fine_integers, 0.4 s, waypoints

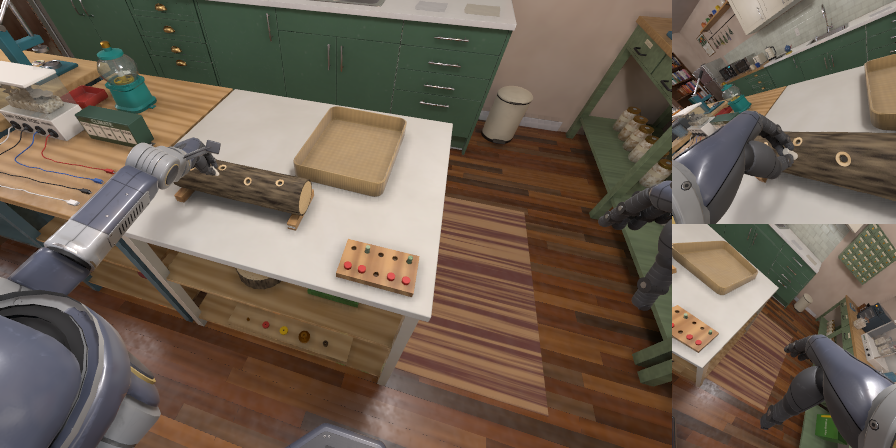R 402 -258 365, 0 0 -100, 100 0 0, 96, tips 15 -12 123, 21 106 124, 4 106 125, -13 107 122, -28 104 102. L 614 502 157, 38 -4 -92, -79 -54 -30, 2, tips 15 -39 124, 24 -57 126, 6 -56 125, -10 -43 56, -22 -42 51. Camera 107 22 669, 62 18 -76, 27 -96 0
40192,-25777,36455,-22206,-22210,28,9600,1494,-1204,12306,2111,10565,12424,394,10633,12532,-1255,10668,12163,-2815,10436,10223,61367,50177,15677,-25815,14179,-5407,186,1475,-3931,12399,2366,-5665,12593,621,-5568,12457,-1032,-4316,5581,-2184,-4162,5125

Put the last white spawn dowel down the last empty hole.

40205,-25767,36452,-22214,-22211,15,9600,1492,-1200,12307,2112,10562,12425,393,10631,12533,-1256,10666,12164,-2816,10434,10224,62662,58832,15377,-26710,11531,-6245,0,1671,-5330,11919,2134,-4660,12209,597,-5034,12293,-1066,-4270,5595,-2144,-4158,5137
